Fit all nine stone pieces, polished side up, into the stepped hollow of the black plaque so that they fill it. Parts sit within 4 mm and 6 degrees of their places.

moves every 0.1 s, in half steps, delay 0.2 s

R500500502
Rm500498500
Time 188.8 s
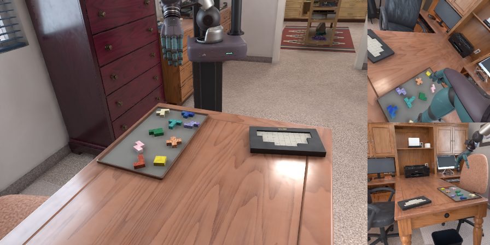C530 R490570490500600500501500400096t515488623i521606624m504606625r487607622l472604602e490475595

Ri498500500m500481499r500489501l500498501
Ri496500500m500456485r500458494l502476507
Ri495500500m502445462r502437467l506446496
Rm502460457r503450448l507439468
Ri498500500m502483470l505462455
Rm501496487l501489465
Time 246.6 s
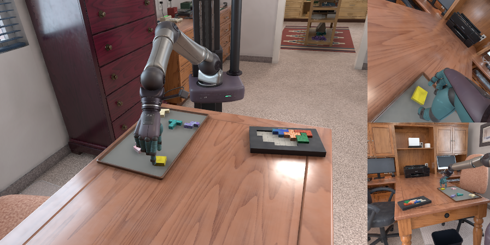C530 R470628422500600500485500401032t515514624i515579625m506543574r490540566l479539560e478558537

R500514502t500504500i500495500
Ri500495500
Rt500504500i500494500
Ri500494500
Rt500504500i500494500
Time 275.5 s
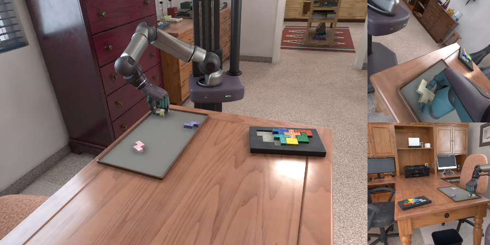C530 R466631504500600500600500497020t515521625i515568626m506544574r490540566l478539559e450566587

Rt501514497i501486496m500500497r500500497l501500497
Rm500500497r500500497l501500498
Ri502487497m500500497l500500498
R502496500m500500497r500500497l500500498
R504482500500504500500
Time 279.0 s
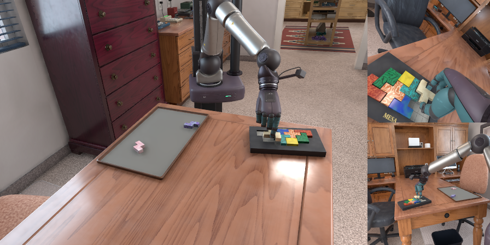C530 R565623442501600500483500402019t515522624i515567625m507545563r490543556l478541551e533536544

hold
hold
hold
hold
R496498502
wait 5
R498500502498500498500
R498502500
R498506502
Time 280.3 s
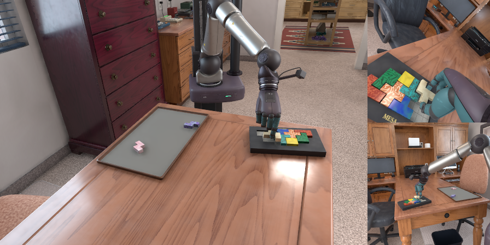C530 R565623442501600500482500402019t515522624i515567625m507545563r490543556l478541551e533536544

R498508502500500498500
R498512502
R498512502
R498512502
R500510502
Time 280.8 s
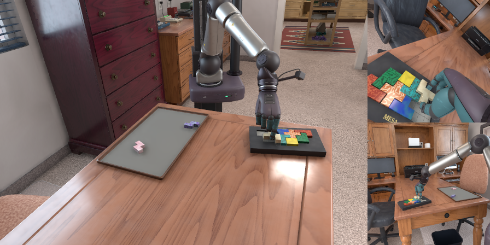C530 R565625442503600500482500402019t515522624i515567625m507545563r490543556l478541551e533536543

R500506500
hold
hold
hold
Rt502514497i502488497
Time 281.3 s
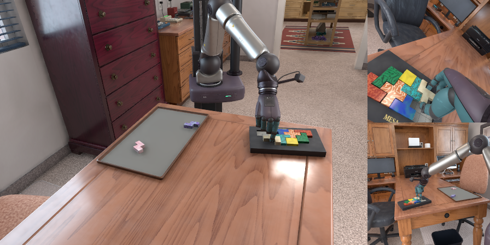C530 R565627442503600500482500402019t515522624i515567625m507545563r490543556l478541551e533536543

R500500500t501507499i501494499
Rt500499500i500501500
Rt500497500i500502500
R498500502t500496500i500504500
Rt500497500
Ri500505500m500500502r500499501l500499501
R498498502t500501500m500499506r500499502l500499504
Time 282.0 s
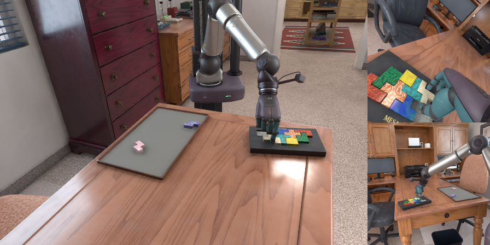C530 R566627441503600500483500402024t515518624i515570626m507545563r490543556l478541551e533537542

R498494502r500498506l500499503
R500480502m500500506r500499504l501499506
R494466502t500501500m500500506r500497504
R470464504500506500500r500498504l501499504
R437472505500514500500
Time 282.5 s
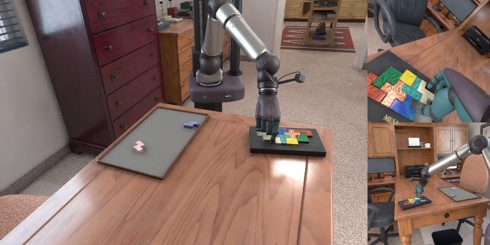C530 R565626441503600500482500402025t515519624i515574626m507544570r490541561l478540557e533536543

R403484509500520500500m499500501
R379492511500524500500r500501501
R365496514500524502500m500500501r500501501
R357496513500524502500r500501501e462488521
R353496513500524502500e460492519
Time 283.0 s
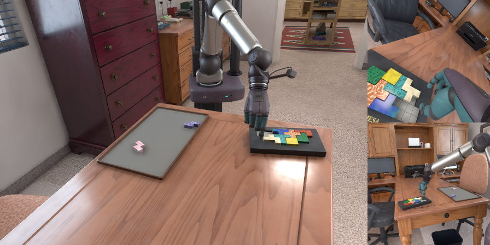C530 R549622442502600499471500404025t515519624i515575626m506544574r490540565l479539559e529533547

R353496513500524500500r500500501
R353498513500524500500
R352500515500522500500
R352500515500522502500
R353500513500522502500
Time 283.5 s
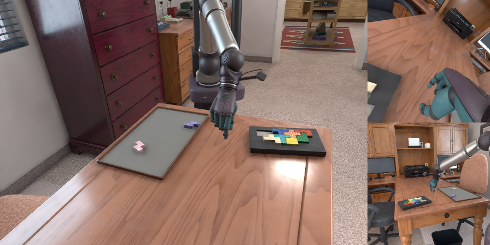C530 R524622444502600499458500409025t515519624i515575626m506544574r490540566l479539559e521532551

R353500513500522502500
R353500513502522502500
R353502513502524500500
R355502513500524500500
R355504513500524500500e453514486
